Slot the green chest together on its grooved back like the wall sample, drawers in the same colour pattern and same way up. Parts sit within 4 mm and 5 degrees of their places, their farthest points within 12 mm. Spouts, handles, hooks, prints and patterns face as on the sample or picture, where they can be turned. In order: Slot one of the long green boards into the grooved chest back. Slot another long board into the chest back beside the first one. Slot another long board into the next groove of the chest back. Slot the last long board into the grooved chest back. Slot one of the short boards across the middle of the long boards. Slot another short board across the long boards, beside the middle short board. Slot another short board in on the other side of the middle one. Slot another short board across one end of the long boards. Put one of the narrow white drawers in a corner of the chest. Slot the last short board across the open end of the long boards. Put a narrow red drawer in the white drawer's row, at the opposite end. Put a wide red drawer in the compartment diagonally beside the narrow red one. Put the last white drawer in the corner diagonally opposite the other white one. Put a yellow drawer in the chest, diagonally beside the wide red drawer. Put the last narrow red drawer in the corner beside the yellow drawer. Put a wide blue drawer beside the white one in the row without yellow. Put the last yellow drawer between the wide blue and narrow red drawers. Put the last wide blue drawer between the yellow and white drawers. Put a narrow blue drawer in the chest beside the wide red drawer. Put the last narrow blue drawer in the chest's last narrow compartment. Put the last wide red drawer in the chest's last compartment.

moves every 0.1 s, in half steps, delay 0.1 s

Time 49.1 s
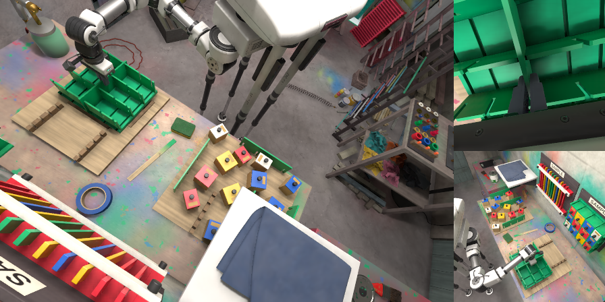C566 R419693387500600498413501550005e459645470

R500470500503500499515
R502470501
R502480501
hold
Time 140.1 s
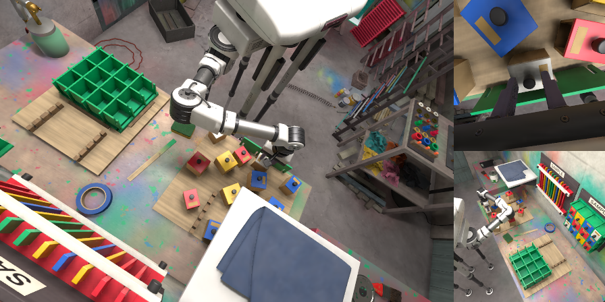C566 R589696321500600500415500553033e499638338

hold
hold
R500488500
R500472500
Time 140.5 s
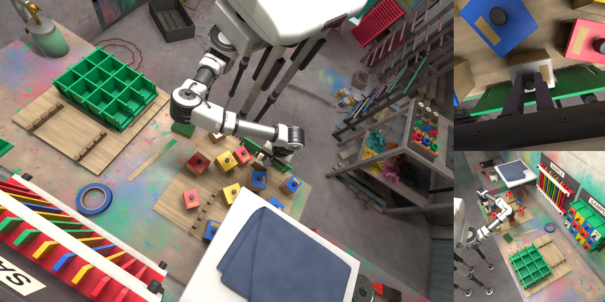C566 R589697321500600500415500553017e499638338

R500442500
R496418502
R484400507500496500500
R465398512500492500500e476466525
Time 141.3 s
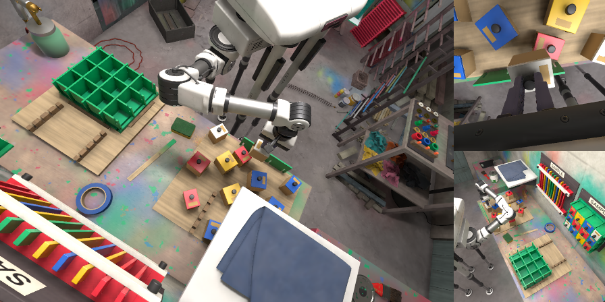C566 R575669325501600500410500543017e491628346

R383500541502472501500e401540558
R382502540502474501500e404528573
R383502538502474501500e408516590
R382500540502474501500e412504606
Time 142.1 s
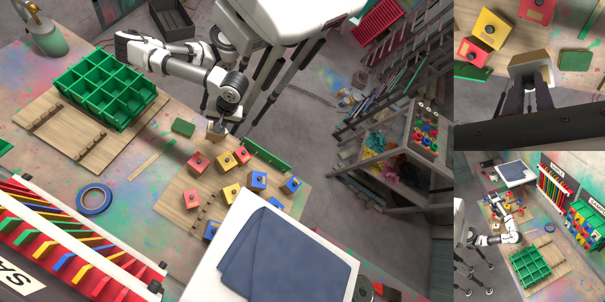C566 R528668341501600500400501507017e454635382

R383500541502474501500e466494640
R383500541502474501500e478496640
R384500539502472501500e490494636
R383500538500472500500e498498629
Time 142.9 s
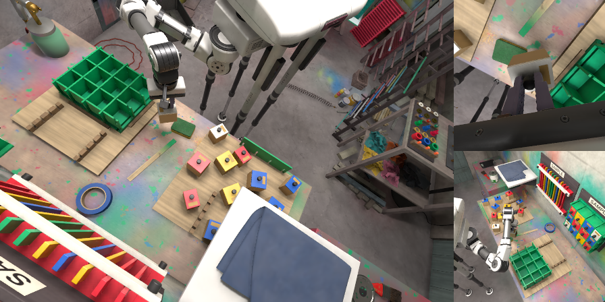C566 R482669356501600499404501471017e447635434

R384500539501472503500e525492575
R384500539502474501500e521498559
R383500541500474500500e523494551
R384500539500472500500e514504539
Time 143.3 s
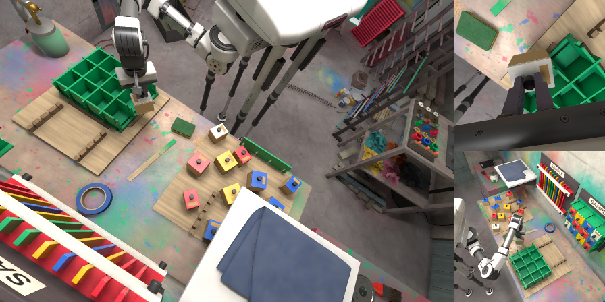C566 R459669363501600499411500454017e452634449

R384500539499472502500e514498531
R384500539500472500500e511496520
R384500539500474500500e505502512
R384500539500472500500e497510501
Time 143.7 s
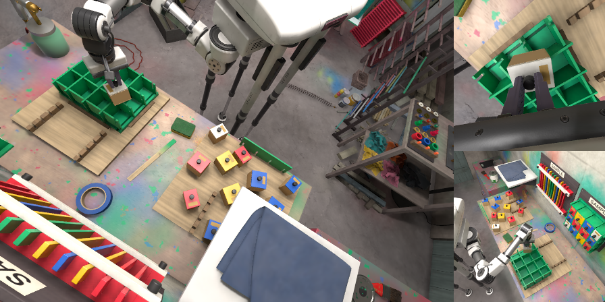C566 R435669371501600499422500438017e455634456

R387500538499472502500e500494496
R387500538501472503500e499492490
R385498537501474503500e491500481
R386500535500474500500e482508468
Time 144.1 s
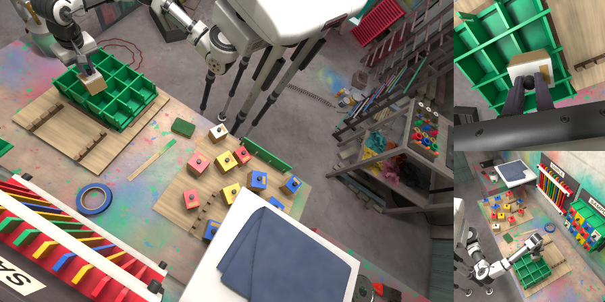C566 R412669379501600499434500425017e455634456

R395502533500474500500e481510466
R409502528500478500500
R435504520501484503500
R459506511501490503500
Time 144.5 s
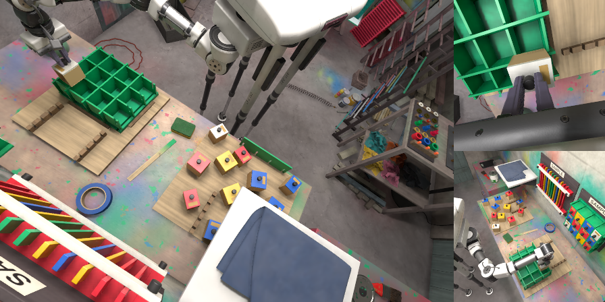C566 R392669385502600498447500415017e451636450

R482504503
R494500499500498500500
hold
hold
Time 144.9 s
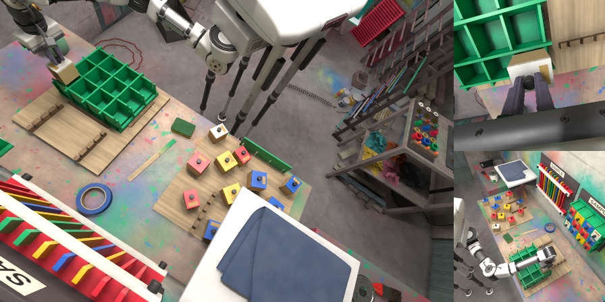C566 R388670386501600499450499414017e450637448

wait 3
R500504500
R499508502
R499512502498500499500
R499512502
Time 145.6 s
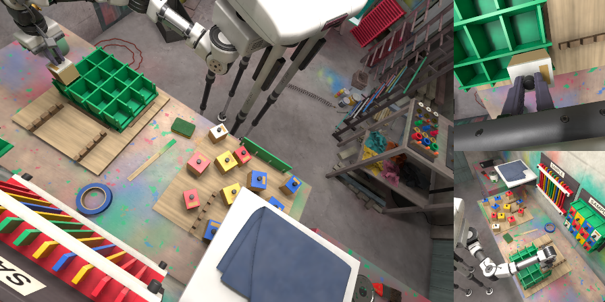C566 R388670386501600499450499413017e450637448

R499512502
R500510500
R500510500
R500512500
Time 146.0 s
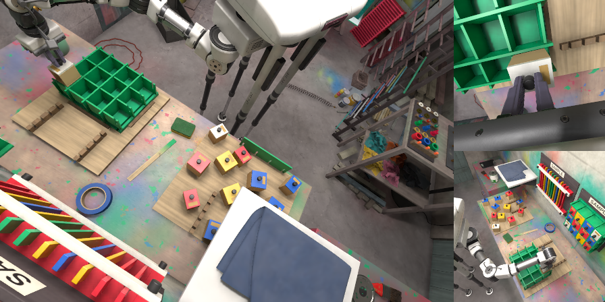C566 R388673386501600498450499414017e450638448

hold
hold
hold
R500508500
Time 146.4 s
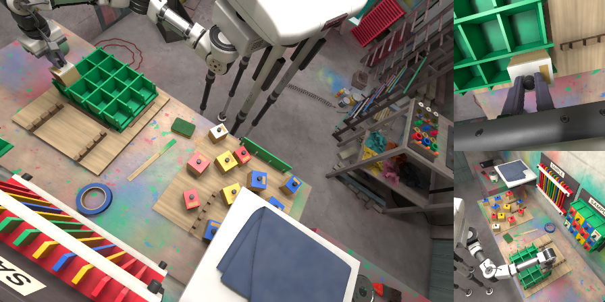C566 R388674386501600498450499414017e450639449

R500520500
R500538500
R500550500
R500558500
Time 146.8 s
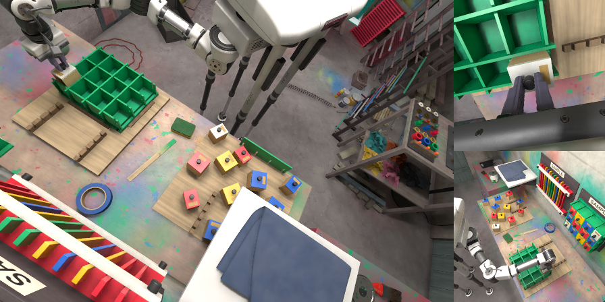C566 R388679386501600498450499414017e450641450

R500556500
R500546500
R500530500
R500514500
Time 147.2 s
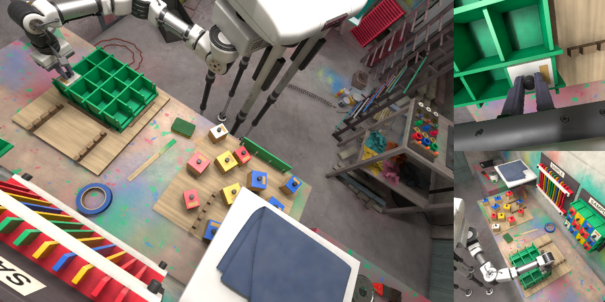C566 R388690386501600498450499414017e449646452

hold
hold
R500502500499500497514
hold
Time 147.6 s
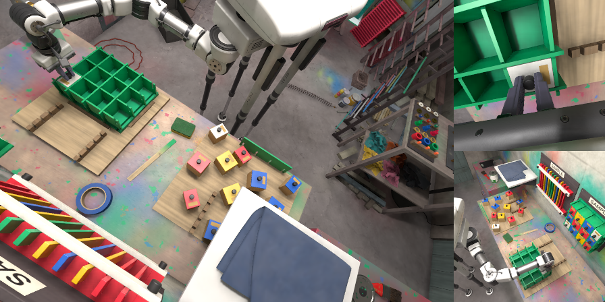C566 R388690386501600498450499414017e449647452

R500500500
R500502500500500500500
hold
R500500500
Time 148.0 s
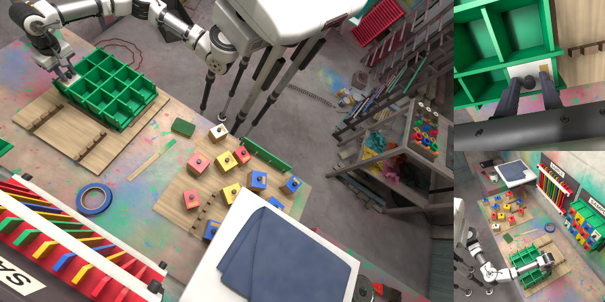C566 R388690386502600498450499414031e449647452

hold
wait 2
R500488500
R501474498
R508462498
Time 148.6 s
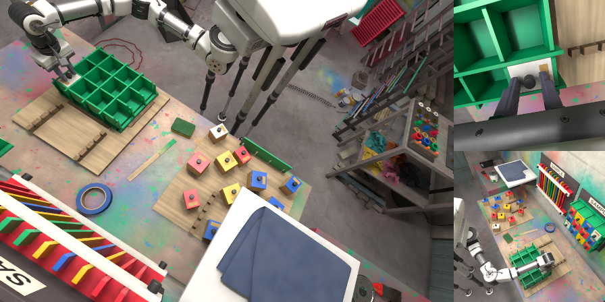C566 R388689386502600498450499414031e449647452

R522462494
R549470487
R577482476500500500492
R599494470
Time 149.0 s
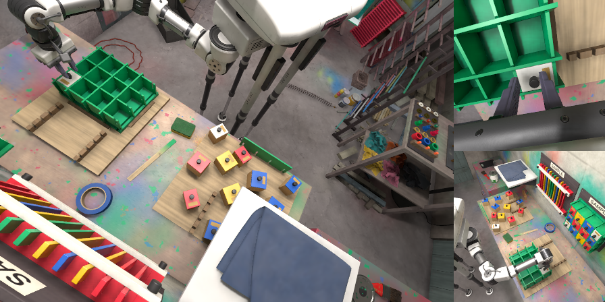C566 R395682385502600498450499414031e450643453

R609502469
R612504468
R614506467
R614506467
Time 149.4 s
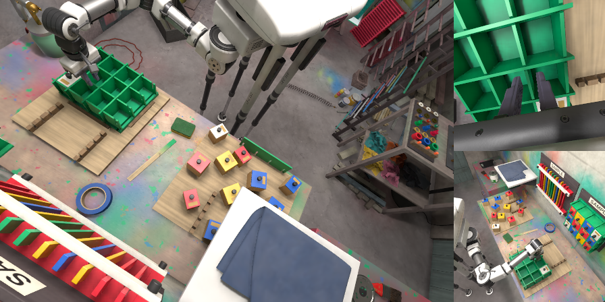C566 R416682379501600498450499414023e454642459

R614506465
R613506466500500500500
R614506465
R615504466
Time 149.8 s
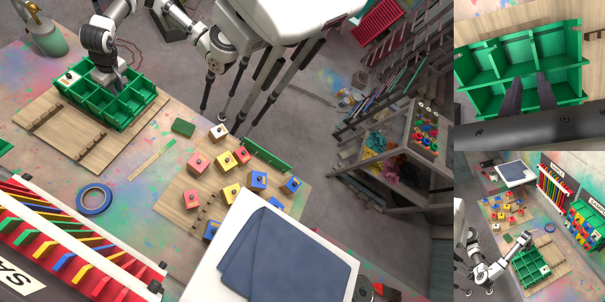C566 R439683372501600499450499414023e455640461

R615504466
R613506466
R614506465
R614504465
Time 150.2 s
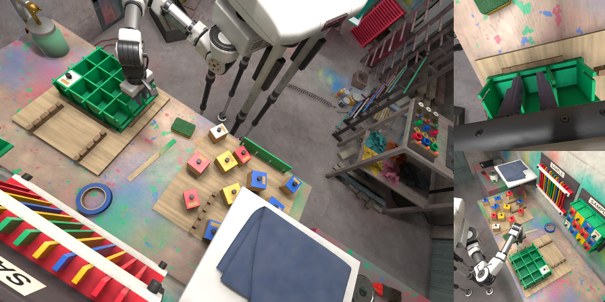C566 R462684366501600499450499414023e455637458

R614504465
R615506466e480484431
R615506466e475496416
R614506465500500500500e475496404
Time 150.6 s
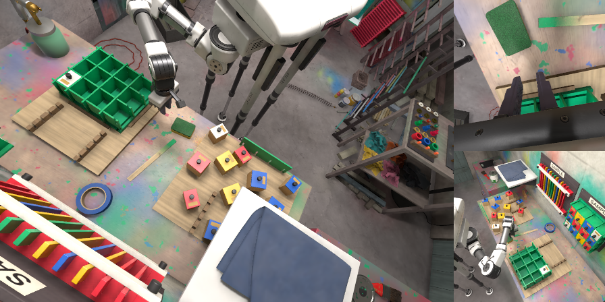C566 R485685360501600499450500414023e452632447

R614506465e477502389
R615504466e485496380
R614504467e490508367
R613504466e504498363
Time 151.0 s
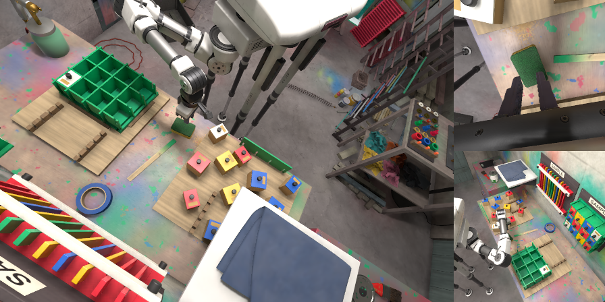C566 R507686353500600499450500414023e448631425

R614506465e513506355
R614506465e530498355
R614506467e539514351
R614506467e554508357
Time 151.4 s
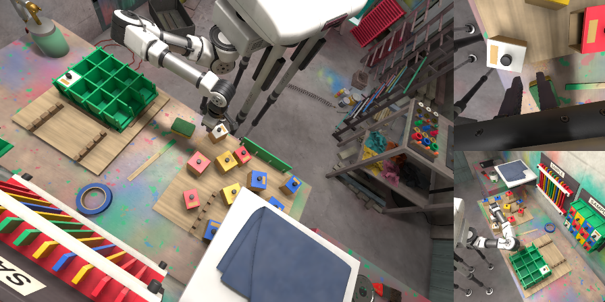C566 R530687347500600500450500414023e450631397

R614506467e564518359
R614506467e577506373
R614506467e586494388
R614504467e593500397
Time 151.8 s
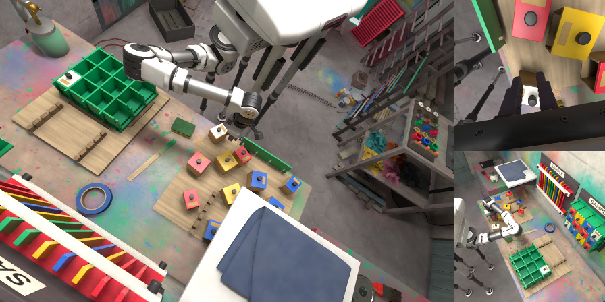C566 R552689341500600500450500414023e463633369

R614504467e598516400
R613506466e603516412
R610506467
R603504470
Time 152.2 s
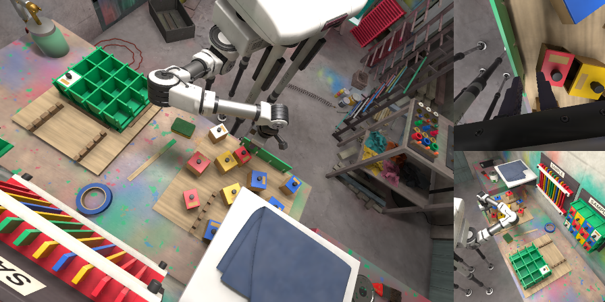C566 R575690335500600500450500414023e482634349

R591504475
R565504480
R540502487
R517502494
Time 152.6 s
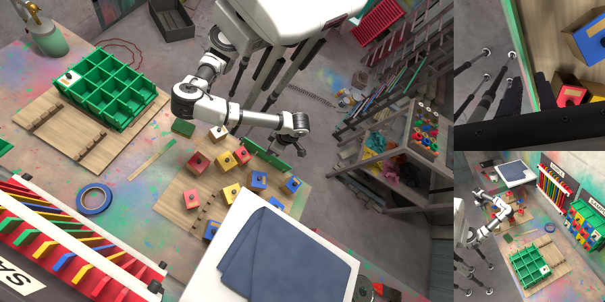C566 R591691330500600501450501414023e500633340

hold
R500500500
hold
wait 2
R499510502
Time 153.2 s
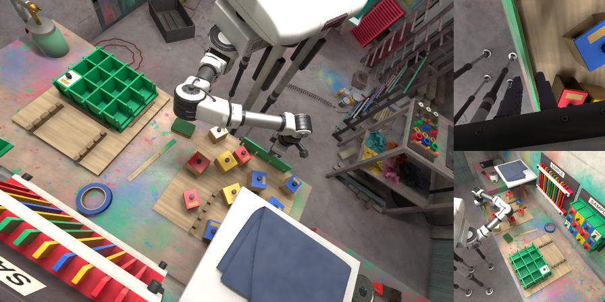C566 R593691330501600500450500414023e502633339

R498524503
R498540503
R499550502
R500556500
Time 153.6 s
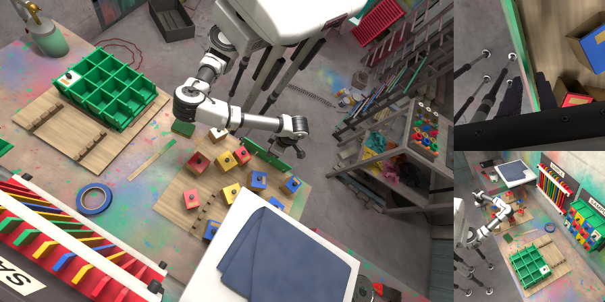C566 R592696330501600500450500414023e502635338

R500554500
R498542499
R500530500500500500478
R500518500
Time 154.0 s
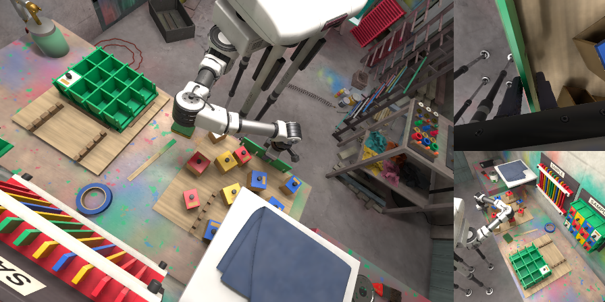C566 R592706330501600500450501414023e502639337

R500510500
hold
hold
hold
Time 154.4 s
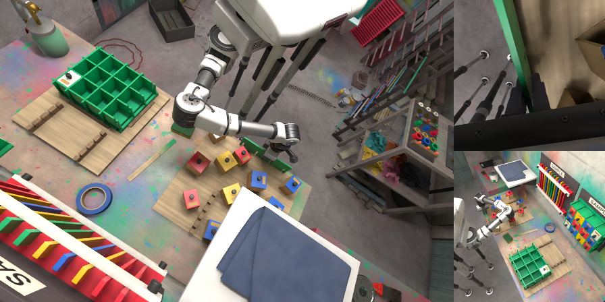C566 R592708330501600500450501414006e502641337

hold
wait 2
R500488500
R500472500
R497446501
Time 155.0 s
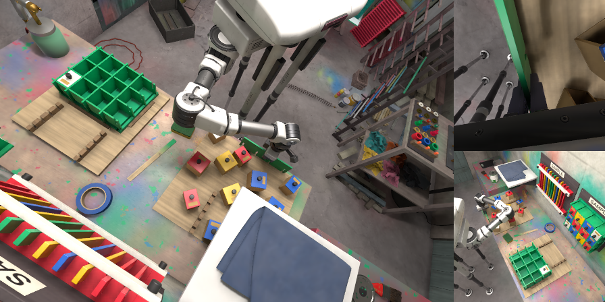C566 R592706330501600500450501414005e502640337

R491426504502502501500
R469414510500510500500
R443416518500518500500
R416432525500526500500e421478548
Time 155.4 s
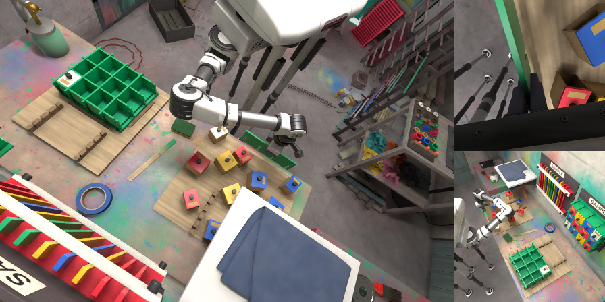C566 R588692331501600500446500416005e499634340

R401452530502532501500e408514546
R391470531502536501500e401524553
R387480534502536501500e400518567
R385488534502536501500
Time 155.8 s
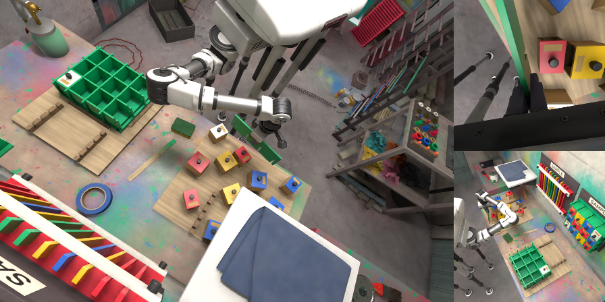C566 R569682337501600500429501429005e482633350

R385494534500536500500
R383496533500536500500e410496614
R385496534502536501500
R385496534502536501500
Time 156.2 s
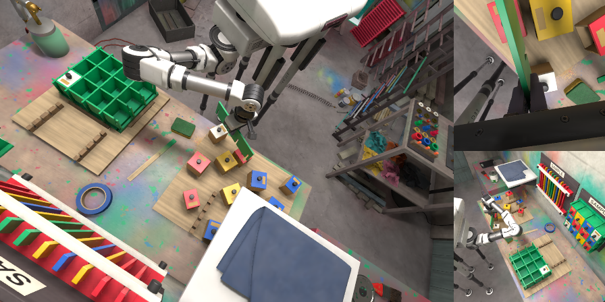C566 R546681343501600499414501449005e462635369

R385498534502536501500
R386498533500536500500
R385496534500536500500e457522637
R385496534500536500500e471512643
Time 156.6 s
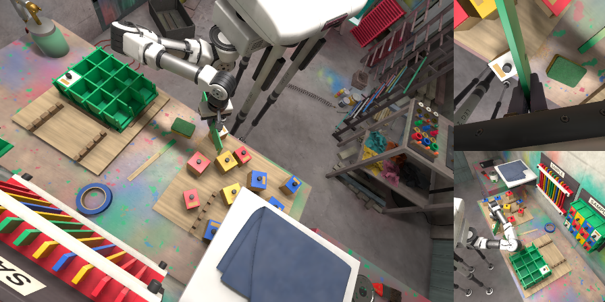C566 R523680350501600499404501472005e448638394

R385496534502536501500e488490651
R387496534502536501500e499492641
R386496535502536501500e512488634
R385496534500536500500e522488624
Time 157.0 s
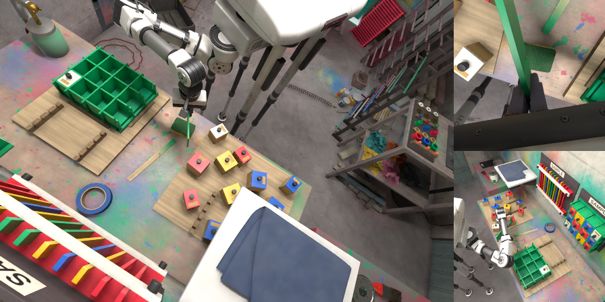C566 R501679356502600499400502496005e445639423

R385496534499536502500
R387496534499536502500
R386496533502536501500e527498581
R386498533502536501500e535478571
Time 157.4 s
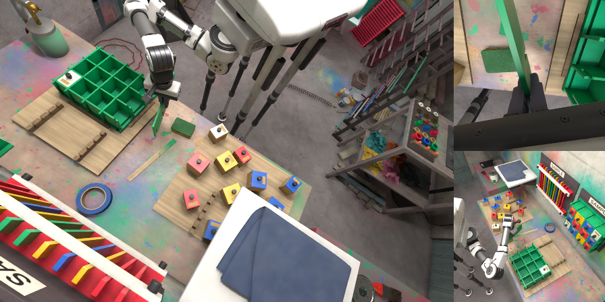C566 R478679363501600499402502521005e449639446

R387498534501536503500e532482560
R398502531499532502500
R412506527500528500500
R439512517502518501500
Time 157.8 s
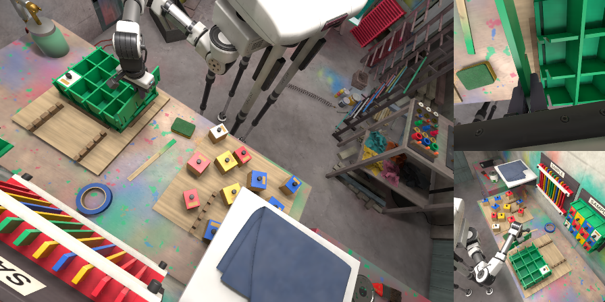C566 R456679369501600499410502544005e454637458

R464512509501512503500
R486508504
hold
R500502500
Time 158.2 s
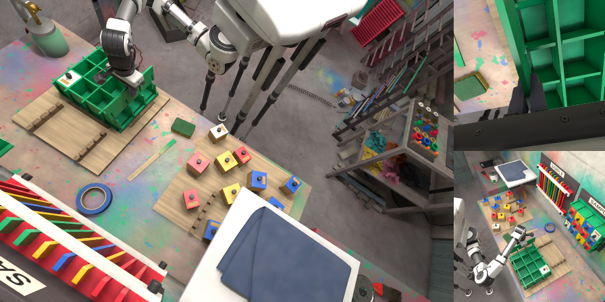C566 R450680371500600499414501550005e455639460

hold
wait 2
R502510501499500497500
R501522503
R501530503
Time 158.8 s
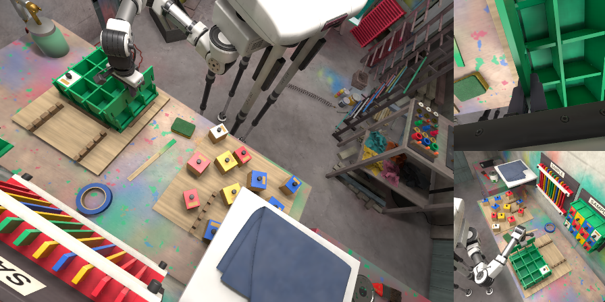C566 R450681371501600499414501550005e455639460

R500530500
R500534500
R501542498
R499544497
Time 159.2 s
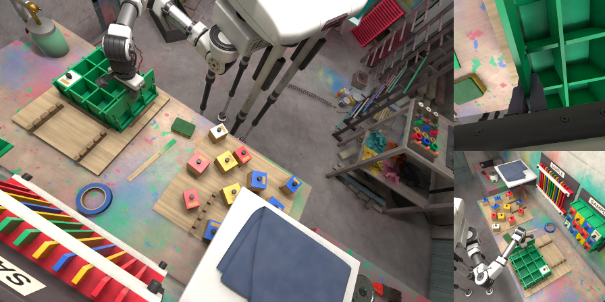C566 R450686371501600498414502550005e455642461

R499538497
R499526497
hold
R501512498
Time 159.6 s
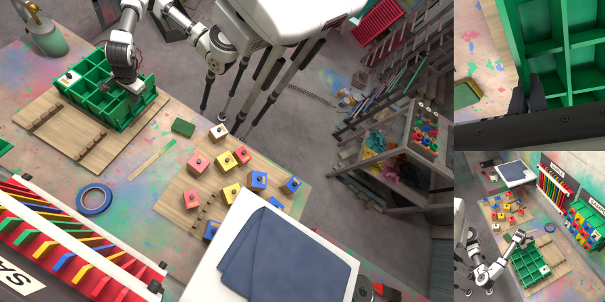C566 R450691371501600498414502550005e454644462

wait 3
R500514500
R500520500
R501526498
R501532498
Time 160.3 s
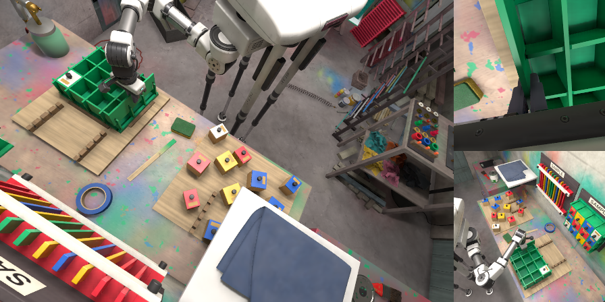C566 R450692371501600499414502550005e454644462

R501534498
R500528500
hold
hold
